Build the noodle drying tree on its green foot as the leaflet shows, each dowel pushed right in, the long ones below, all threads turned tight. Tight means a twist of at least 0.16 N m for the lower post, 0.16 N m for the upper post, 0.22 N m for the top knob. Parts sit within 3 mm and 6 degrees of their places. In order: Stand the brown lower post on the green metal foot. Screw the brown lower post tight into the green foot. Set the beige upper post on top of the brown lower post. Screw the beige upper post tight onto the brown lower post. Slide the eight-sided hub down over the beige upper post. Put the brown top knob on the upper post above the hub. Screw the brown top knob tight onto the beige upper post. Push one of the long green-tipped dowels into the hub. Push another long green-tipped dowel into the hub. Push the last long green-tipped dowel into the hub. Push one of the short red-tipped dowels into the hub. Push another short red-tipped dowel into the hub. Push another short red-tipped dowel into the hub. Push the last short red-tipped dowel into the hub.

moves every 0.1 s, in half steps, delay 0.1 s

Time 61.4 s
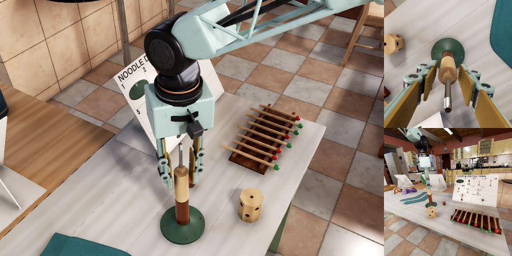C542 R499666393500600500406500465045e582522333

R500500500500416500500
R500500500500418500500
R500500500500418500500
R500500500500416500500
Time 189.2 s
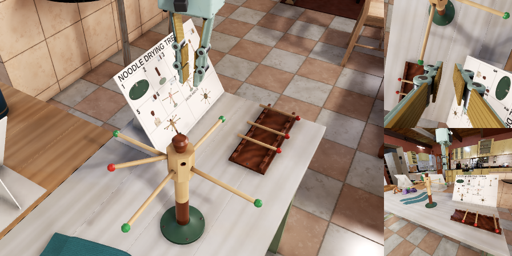C542 R507627438499600499407500536023e591534356

R573584539504444499500
R576592534504444499500
R578596533502442500500
R577594531502442500500
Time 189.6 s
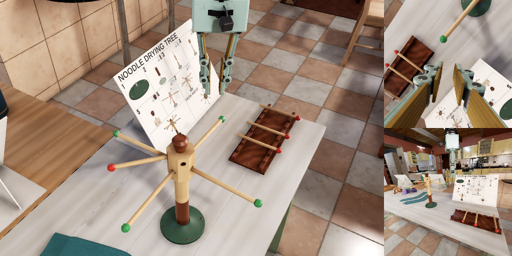C542 R522644448500600499400500494023e598532361

R577594531502442500500
R577594531502444500500
R577596531502442500500
R575596532502444500500
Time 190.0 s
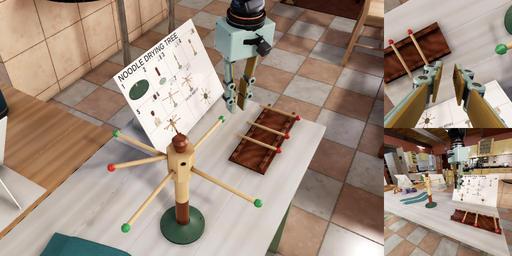C542 R540667455499600499414499449023e606535370

R573596530502446500500
R566588528502452500500
R552576523502460500500
R536560514502472500500
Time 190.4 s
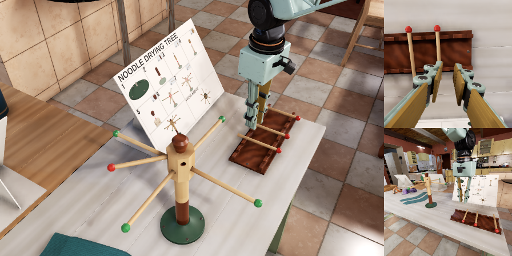C542 R554684461499600499437499422023e610540376

R520538508502484500500
R509520504
hold
R500502500501500498500
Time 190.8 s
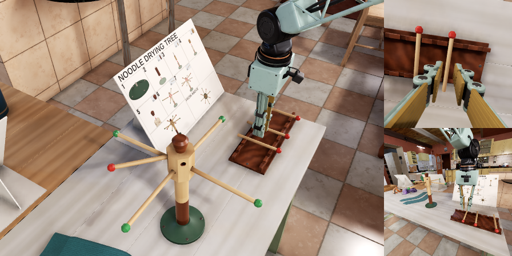C542 R559694463499600499449499414023e612544380

hold
hold
R501510498
R501520498
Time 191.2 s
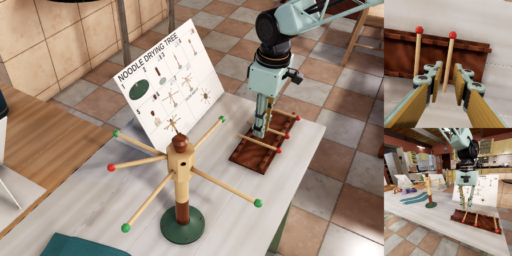C542 R559694463500600500449500414023e611544380

R500536500
R500544500
R500544500
R502536500
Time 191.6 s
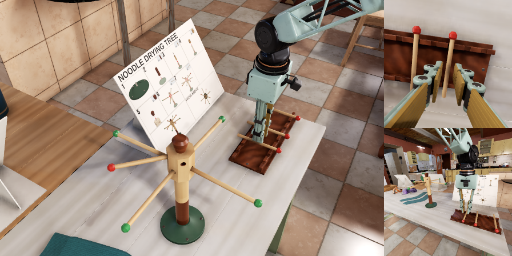C542 R559700463500600500449500414023e610548381

R500524500
R500514500
hold
R500502500
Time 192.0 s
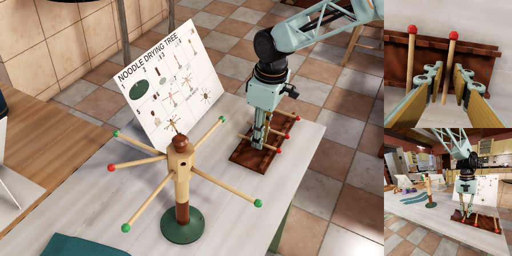C542 R559706463500600500449500414023e610551383

hold
R500500500500502500477
hold
hold
